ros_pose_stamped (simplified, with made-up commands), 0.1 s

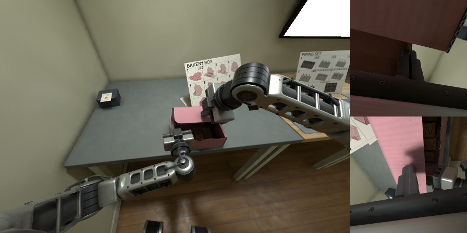R 448 -72 1002, 46 24 -85, -84 -18 -51, 0. L 468 44 911, 96 25 -12, -26 97 -5, 2. Base. Camera 121 8 1297, 71 7 -70, 9 -100 0
right_pose: {position: {x: 0.4484, y: -0.0718, z: 1.0019}, orientation: {x: -0.760, y: 0.591, z: -0.113, w: 0.247}}
right_gripper: {position: 0.0000}
left_pose: {position: {x: 0.4678, y: 0.0437, z: 0.9114}, orientation: {x: -0.112, y: 0.739, z: 0.070, w: 0.660}}
left_gripper: {position: 0.0021}
base: {forward: 0.0000, left: 0.0000, turn_left: 0.000}

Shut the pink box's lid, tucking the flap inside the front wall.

right_pose: {position: {x: 0.4479, y: -0.0722, z: 0.9996}, orientation: {x: -0.761, y: 0.591, z: -0.109, w: 0.244}}
right_gripper: {position: 0.0001}
left_pose: {position: {x: 0.4680, y: 0.0435, z: 0.9115}, orientation: {x: -0.111, y: 0.742, z: 0.074, w: 0.657}}
left_gripper: {position: 0.0243}
base: {forward: 0.0000, left: -0.0001, turn_left: 0.000}
